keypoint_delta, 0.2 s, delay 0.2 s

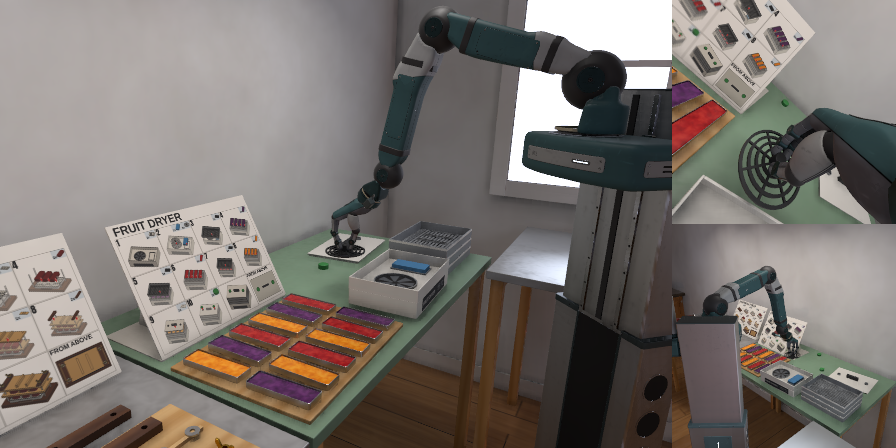R 33 405 1293, 0 100 0, -85 0 53, 10, tips 15 32 124, 24 56 126, 6 59 125. Base. Camera 548, 1 26 97, 100 -2 0

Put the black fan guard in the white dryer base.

R500500500491500506509500495t502517494i498492497m500491496 B404496552
